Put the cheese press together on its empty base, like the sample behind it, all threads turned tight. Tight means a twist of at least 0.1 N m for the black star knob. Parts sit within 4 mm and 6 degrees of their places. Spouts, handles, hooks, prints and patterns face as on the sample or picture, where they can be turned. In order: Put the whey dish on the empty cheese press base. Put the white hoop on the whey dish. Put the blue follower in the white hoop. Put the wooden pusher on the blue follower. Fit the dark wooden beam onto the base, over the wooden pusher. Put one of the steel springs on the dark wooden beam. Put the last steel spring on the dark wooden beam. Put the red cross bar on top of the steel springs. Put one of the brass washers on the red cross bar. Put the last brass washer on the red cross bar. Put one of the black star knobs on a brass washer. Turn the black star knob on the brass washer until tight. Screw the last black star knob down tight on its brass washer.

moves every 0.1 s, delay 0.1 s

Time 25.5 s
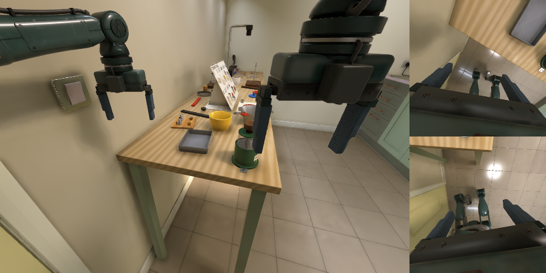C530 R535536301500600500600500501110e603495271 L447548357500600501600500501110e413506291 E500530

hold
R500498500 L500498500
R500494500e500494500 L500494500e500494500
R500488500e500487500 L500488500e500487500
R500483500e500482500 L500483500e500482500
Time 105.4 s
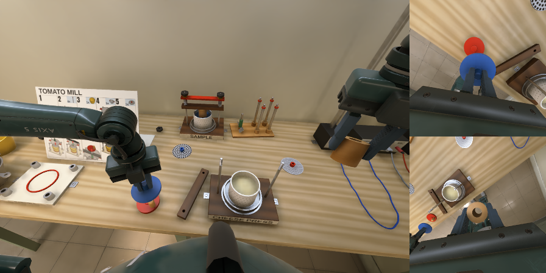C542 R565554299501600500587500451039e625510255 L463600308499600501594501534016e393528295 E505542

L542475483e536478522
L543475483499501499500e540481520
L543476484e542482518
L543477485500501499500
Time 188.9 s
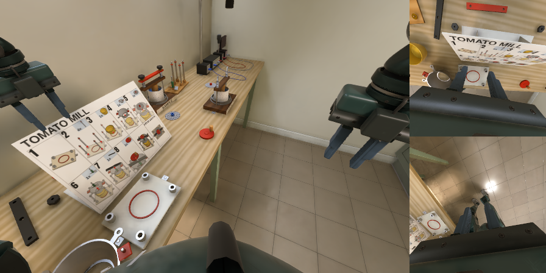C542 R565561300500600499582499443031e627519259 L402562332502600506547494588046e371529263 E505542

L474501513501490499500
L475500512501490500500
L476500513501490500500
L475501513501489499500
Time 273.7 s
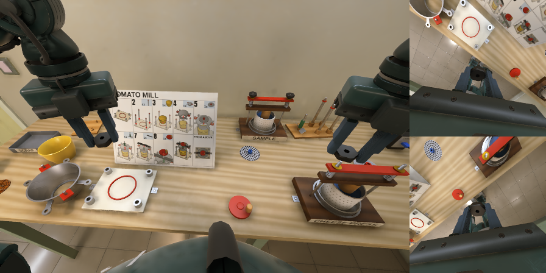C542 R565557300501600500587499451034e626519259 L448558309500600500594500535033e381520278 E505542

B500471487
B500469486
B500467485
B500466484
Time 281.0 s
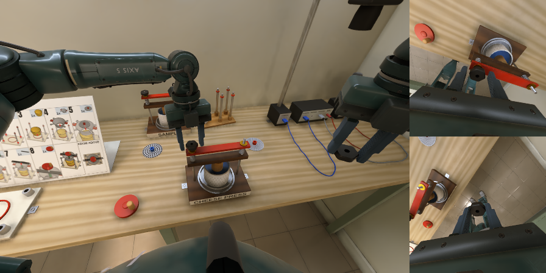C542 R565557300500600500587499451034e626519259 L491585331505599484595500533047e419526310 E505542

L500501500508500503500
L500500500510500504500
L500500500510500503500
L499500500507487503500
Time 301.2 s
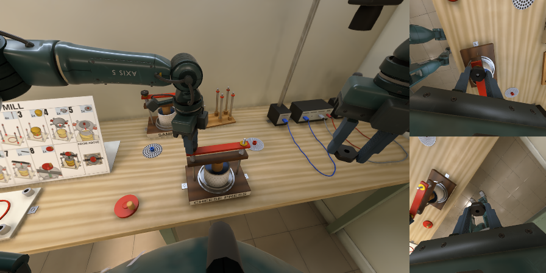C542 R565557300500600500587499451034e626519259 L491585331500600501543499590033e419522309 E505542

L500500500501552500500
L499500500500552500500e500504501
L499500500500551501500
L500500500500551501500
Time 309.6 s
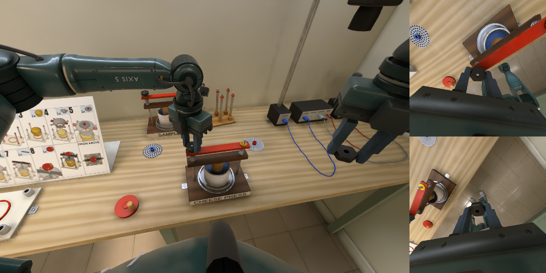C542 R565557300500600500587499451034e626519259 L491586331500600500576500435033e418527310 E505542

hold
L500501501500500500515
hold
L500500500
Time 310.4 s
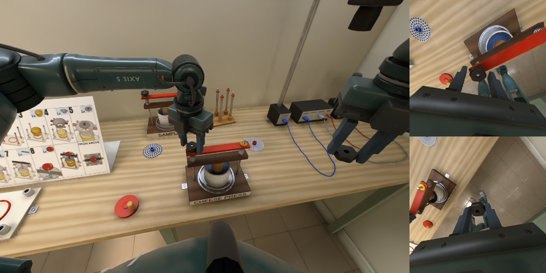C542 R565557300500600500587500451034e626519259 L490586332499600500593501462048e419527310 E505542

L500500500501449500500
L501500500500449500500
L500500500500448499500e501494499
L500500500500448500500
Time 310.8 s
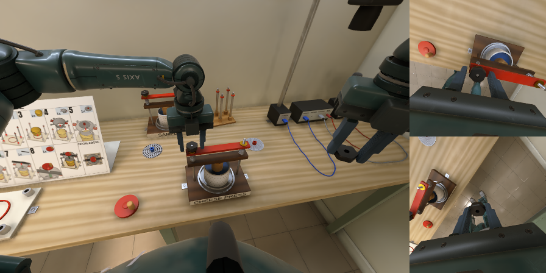C542 R565557300500600500587499451034e626519259 L491586332499600500592501539048e419524309 E505542

L500500500500449500500
L500500500500449500500
L500500500500448500500e500492498
L500500500500448500500
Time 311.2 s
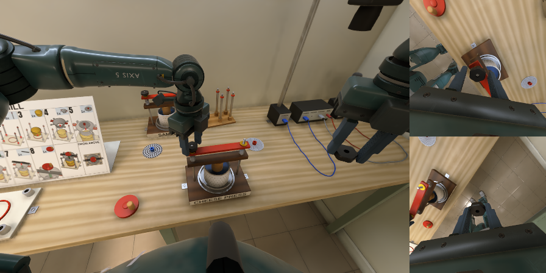C542 R565557300500600500587499451034e626519259 L491586331499600500538501593048e420521309 E505542

L500499500501449500500
L500500500500449500500
L500500500500448500500e502491498
L500500500500448500500
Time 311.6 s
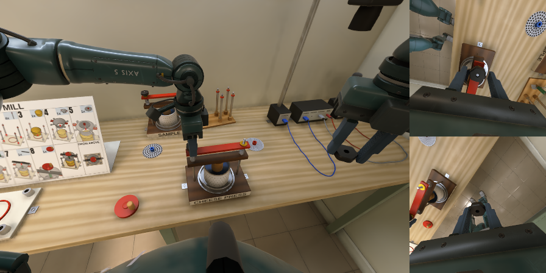C542 R565557300500600500587499451034e626519259 L491586332500600500461500592048e420518308 E505542

L500500499500449500500
L500500500500449500500
L500500500500449500500
L500500500501448500500e504489497
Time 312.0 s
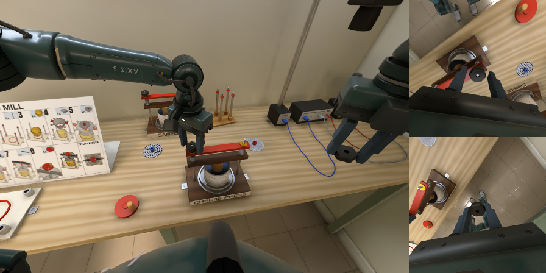C542 R565557300500600500587499451034e626519259 L491586332500600500408500538048e421515307 E505542

L500500500500448500500
L500500500500448500500
L500500500500448500500
L500500500500449500500e506487496
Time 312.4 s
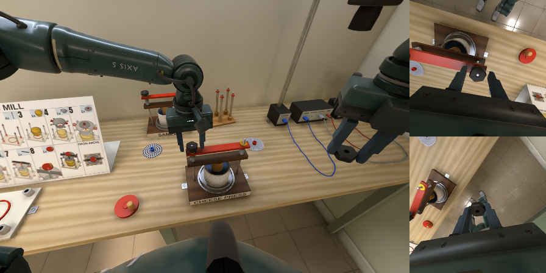C542 R565557300500600500587499451034e626519259 L491586332500600501408501461048e422511306 E505542

L500500500500449500500
L500499500500448500500
L500500500500452500500
L500500500500471500500
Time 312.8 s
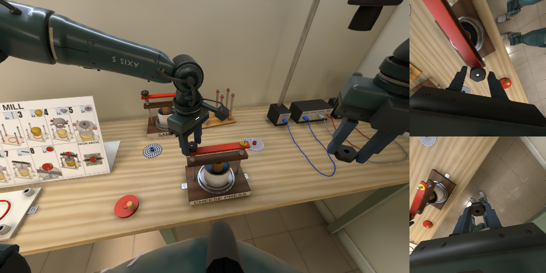C542 R565557300500600500587499451034e626519259 L491586332500600501460501408048e425506304 E505542

L500500500500490500500
hold
hold
L500500500500500500483
hold
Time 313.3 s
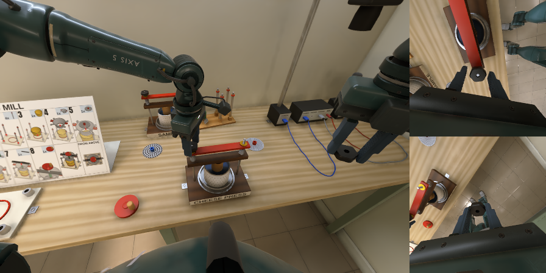C542 R565557300500600500587499451034e626519259 L491586332500600501469501405046e425505304 E505542

hold
hold
hold
hold
L500500500500504500500
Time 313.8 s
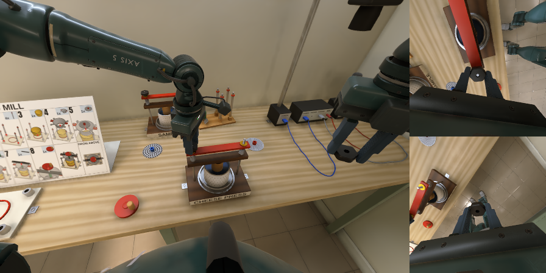C542 R565557300500600500587499451034e626519259 L491586332500600501469501405033e425505304 E505542

L500500500500522500500
L500500500500541500500
L500500500500550501500
L500500500500552501500
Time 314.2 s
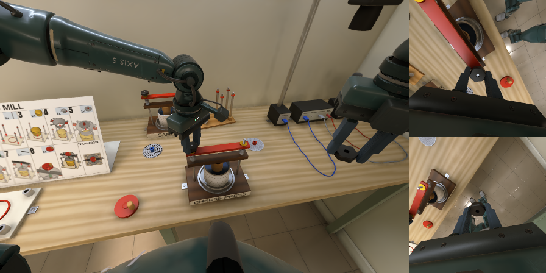C542 R565557300500600500587499451034e626519259 L491586331500600501426501433033e424509305 E505542

L500500500500552501500
L500500500500551501500e497507502
L500500500500551501500
L500500500500552501500
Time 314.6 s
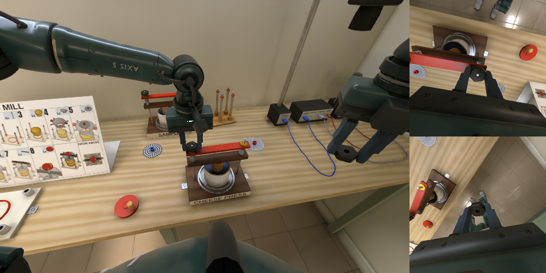C542 R565557300500600500587499451034e626519259 L491586332500600501400500505033e422513307 E505542

L500500500500552501500
L500500500500552501500e498506502
L500500500500551501500
L500500500500551501500
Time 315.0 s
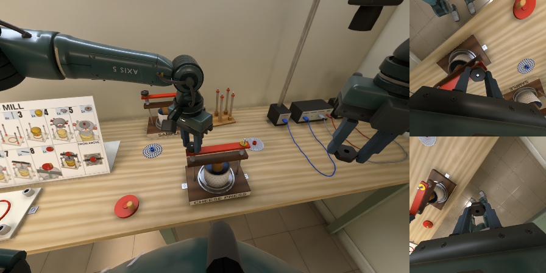C542 R565557300500600500587500451034e626519259 L491586332500600501433499574033e420517308 E505542

L500500500501552501500
L500500500501552500500e498506501
L500500500500552500500
L500500500500551501500
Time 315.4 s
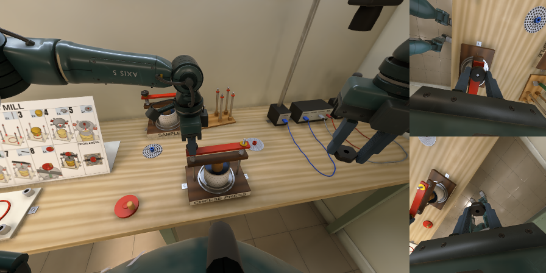C542 R565557300500600500587499451034e626519259 L491586331500600501505499600033e419520308 E505542

L500500500501551501500
L500500500500551500500e500504501
L500500500500552500500
L500500500500552500500
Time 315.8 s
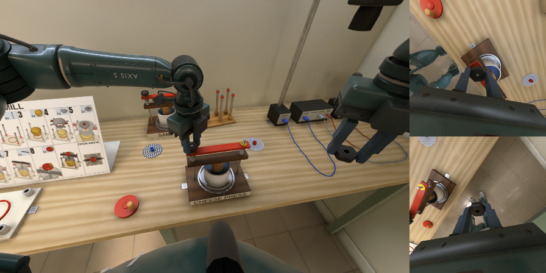C542 R565557300500600500587500451034e626519259 L491586331500600501567499574033e419522309 E505542

L500500501500552501500
L500500501500551500500
L500500501500551500500e499502500
L500500500501552501500
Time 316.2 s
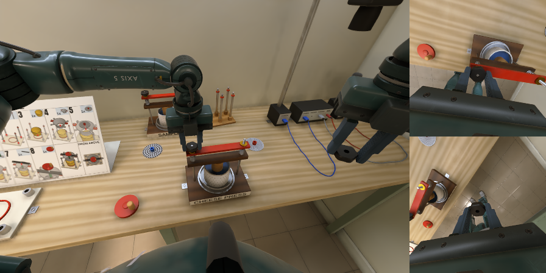C542 R565557300500600500587500451034e626519259 L491586332501600501600499495033e418525309 E505542

L500500500501552501500
L500500500500548501500
L500500500500530501500
L500500500500511500500
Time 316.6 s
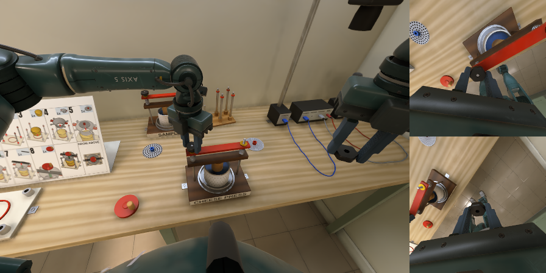C542 R565557300500600500587499451034e626519259 L491586331500600501577500436033e418527310 E505542

L500500500500500500500
hold
hold
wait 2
L500500500500507500500
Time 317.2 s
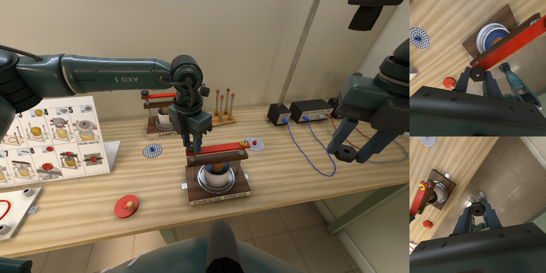C542 R565557300500600500587499451034e626519259 L491586331501600501577500436033e418527310 E505542

L500500500500514500500
L500500500500518500500
L500500500500519500500
L500500500500519500500
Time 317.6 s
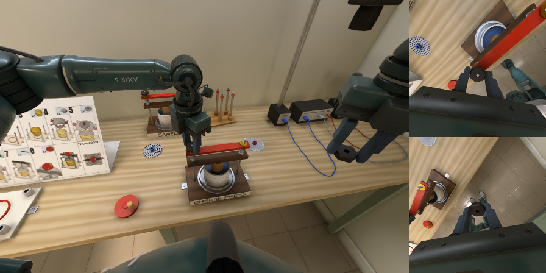C542 R565557300500600500587499451034e626519259 L491586332501600501563500422034e418528310 E505542

L500500500500518500500
L500500500501512500500
hold
hold
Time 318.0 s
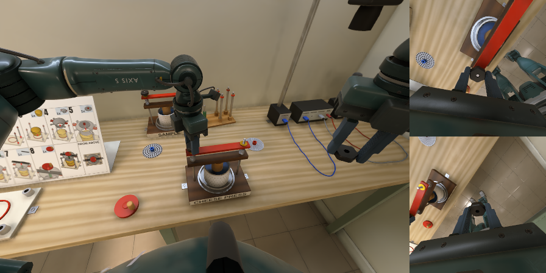C542 R565557300500600500587499451034e626519259 L491586331501600501546501411033e418529310 E505542

L500500500500500501514
hold
L499499500499500501500
L499499500499497501500
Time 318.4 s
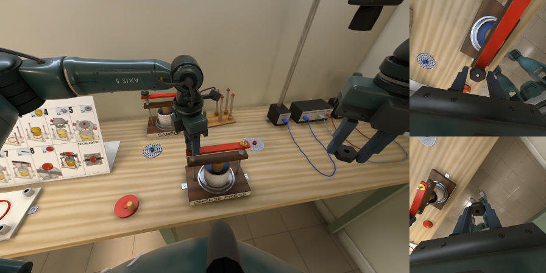C542 R565557300500600500587499451034e626519259 L491586331500600501546501411047e418528310 E505542

L500500500500478500500
L500500500500459500500e501493499
L500500500500451500500
L500500499500449500500
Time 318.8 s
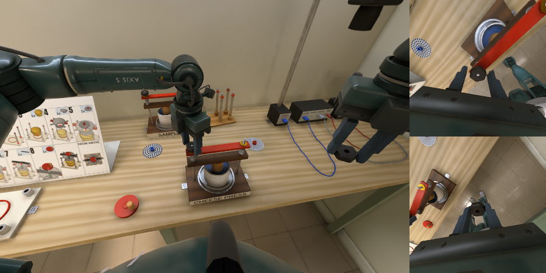C542 R565557300500600500587499451034e626519259 L490586331499600500578500437047e419526310 E505542

L500500500500448500500
L500500500500448500500
L500500500500448500500
L500500500500449500500e501493499
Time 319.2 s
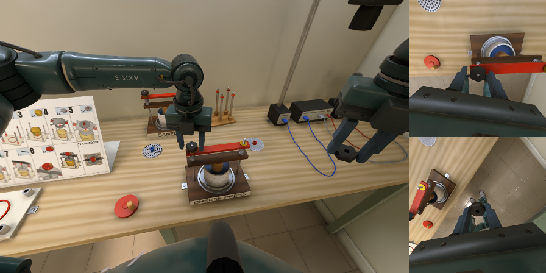C542 R565557300500600500587499451034e626519259 L490586331500600500599500511047e419525309 E505542

L500500500500449500500
L501500500500449500500
L500500500500449500500
L500500500500448500500e501492498
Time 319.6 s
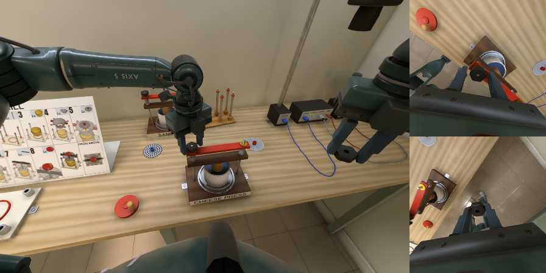C542 R565557300500600500587499451034e626519259 L491586331500600500563500577047e419523309 E505542

L500500500500448500500
L500500500501448500500
L500500500500449500500
L500500500500449500500e502491498
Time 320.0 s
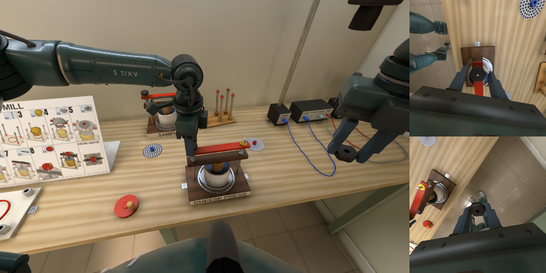C542 R565557300500600500587500451034e626519259 L490586331500600501489499599047e419520308 E505542

L500500500500448500500
L500500500500449500500
L500500500500449500500
L500500500500449500500
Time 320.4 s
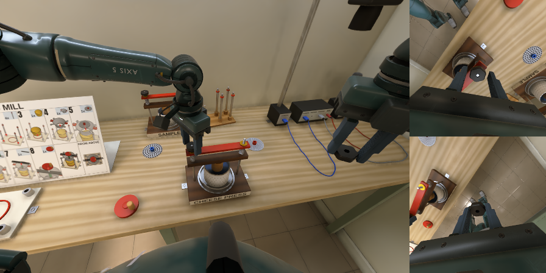C542 R565557300500600500587500451034e626519259 L491586331500600501423500563047e420516307 E505542

L500500500500449500500e504489497
L500500500500448500500
L500499500500448500500
L500500500500449500500
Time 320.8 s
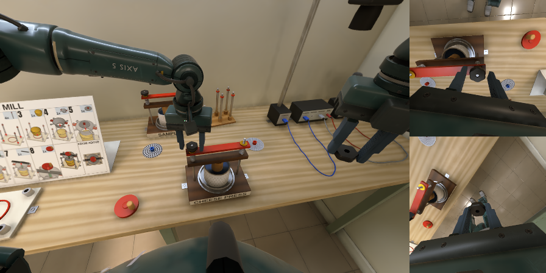C542 R565557300500600500587499451034e626519259 L491586332500600501401500490047e422512306 E505542

L500500500500449500500
L500500500500448500500
L500500500500448501500e507487496
L500500500500452500500
